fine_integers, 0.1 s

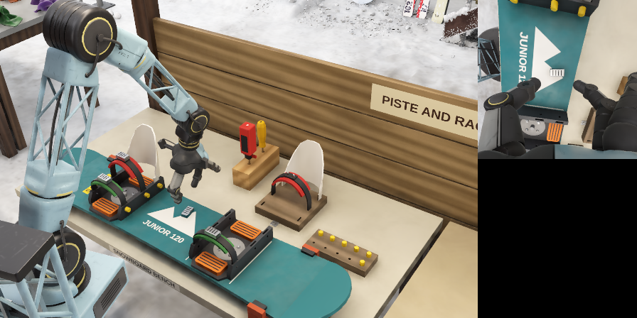R 555 -99 153, 2 18 -98, 99 -17 -1, 63, tips 0 -44 176, 30 125 157, 0 42 178, -30 125 157. Base. Camera -652 -810 1239, 75 33 -58, 36 -93 -6
55535,-9876,15284,-23070,-19396,-2003,6253,0,-4427,17579,3034,12475,15687,0,4156,17837,-3034,12461,15705,0,0,0

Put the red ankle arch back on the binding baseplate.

55492,-9941,15281,-23067,-19396,-2001,9978,0,-7027,18079,3034,12466,15696,0,6856,18238,-3034,12415,15760,0,0,-3
